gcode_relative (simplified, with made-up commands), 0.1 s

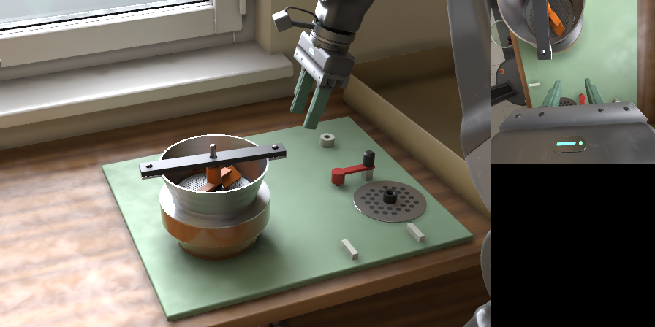R 560 -219 965, 14 26 -96, 88 -47 1, 46. Camera -139 662 1571, 58 -62 -53, -73 -68 -1

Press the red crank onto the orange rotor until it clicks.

G91 G1 X-4.2 Y-18.5 Z-16.0 A-1.0 B0.6 C0.6 S45.7
